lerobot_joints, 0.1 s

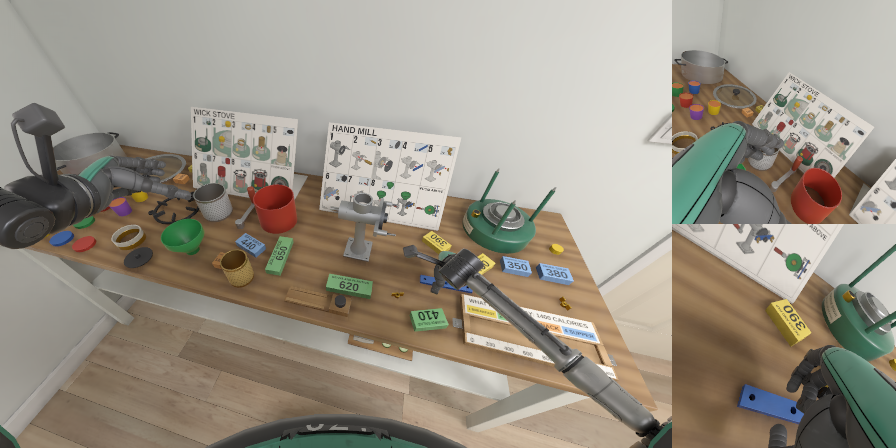R joints 10 37 -32 96 4 -67 65, 467 -278 31, -1 1 -100, 88 -47 -1, 21, tips 17 22 107, 17 72 108, 6 44 74, -10 40 66, -21 39 59. L joints -16 53 20 134 37 -56 94, 468 301 367, 58 -58 -57, -71 -70 -1, 96, tips 15 12 123, 21 -106 124, 4 -106 125, -13 -107 122, -28 -104 102. Torso joints 449. Base. Head 0 46. Camera 81 0 649, 70 0 -72, 0 -100 0
{"right_j1.pos": 9.8, "right_j2.pos": 36.8, "right_j3.pos": -31.6, "right_j4.pos": 95.8, "right_j5.pos": 3.8, "right_j6.pos": -66.9, "right_j7.pos": 65.0, "right_grip.pos": 22, "right_thumb_x.pos": 16.8, "right_thumb_y.pos": 21.5, "right_thumb_z.pos": 106.6, "right_index_x.pos": 16.6, "right_index_y.pos": 72.2, "right_index_z.pos": 107.7, "right_middle_x.pos": 5.9, "right_middle_y.pos": 43.7, "right_middle_z.pos": 74.3, "right_ring_x.pos": -9.8, "right_ring_y.pos": 40.4, "right_ring_z.pos": 65.8, "right_little_x.pos": -21.4, "right_little_y.pos": 39.1, "right_little_z.pos": 59.3, "left_j1.pos": -16.1, "left_j2.pos": 53.1, "left_j3.pos": 20.0, "left_j4.pos": 134.3, "left_j5.pos": 37.0, "left_j6.pos": -55.8, "left_j7.pos": 93.8, "left_grip.pos": 100, "left_thumb_x.pos": 15.1, "left_thumb_y.pos": 12.0, "left_thumb_z.pos": 123.1, "left_index_x.pos": 21.1, "left_index_y.pos": -105.7, "left_index_z.pos": 124.2, "left_middle_x.pos": 4.0, "left_middle_y.pos": -106.2, "left_middle_z.pos": 125.3, "left_ring_x.pos": -12.6, "left_ring_y.pos": -106.9, "left_ring_z.pos": 121.5, "left_little_x.pos": -28.1, "left_little_y.pos": -104.4, "left_little_z.pos": 102.2, "t1.pos": 448.5, "forward.pos": 0.0, "left.pos": 0.0, "turn_left.pos": 0.0, "pan.pos": -0.1, "tilt.pos": 45.7}

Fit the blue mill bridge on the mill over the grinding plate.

{"right_j1.pos": 8.8, "right_j2.pos": 42.5, "right_j3.pos": -30.7, "right_j4.pos": 96.2, "right_j5.pos": 10.6, "right_j6.pos": -59.1, "right_j7.pos": 57.5, "right_grip.pos": 22, "right_thumb_x.pos": 16.7, "right_thumb_y.pos": 21.6, "right_thumb_z.pos": 106.6, "right_index_x.pos": 16.2, "right_index_y.pos": 72.9, "right_index_z.pos": 108.1, "right_middle_x.pos": 5.9, "right_middle_y.pos": 43.7, "right_middle_z.pos": 74.4, "right_ring_x.pos": -9.9, "right_ring_y.pos": 40.4, "right_ring_z.pos": 65.9, "right_little_x.pos": -21.2, "right_little_y.pos": 39.1, "right_little_z.pos": 59.4, "left_j1.pos": -16.1, "left_j2.pos": 53.1, "left_j3.pos": 20.0, "left_j4.pos": 134.2, "left_j5.pos": 37.0, "left_j6.pos": -55.8, "left_j7.pos": 93.8, "left_grip.pos": 100, "left_thumb_x.pos": 15.0, "left_thumb_y.pos": 12.0, "left_thumb_z.pos": 123.1, "left_index_x.pos": 21.1, "left_index_y.pos": -105.6, "left_index_z.pos": 124.2, "left_middle_x.pos": 4.0, "left_middle_y.pos": -106.2, "left_middle_z.pos": 125.3, "left_ring_x.pos": -12.6, "left_ring_y.pos": -106.9, "left_ring_z.pos": 121.5, "left_little_x.pos": -28.1, "left_little_y.pos": -104.4, "left_little_z.pos": 102.2, "t1.pos": 448.5, "forward.pos": 0.1, "left.pos": 0.0, "turn_left.pos": 0.0, "pan.pos": -0.1, "tilt.pos": 45.7}
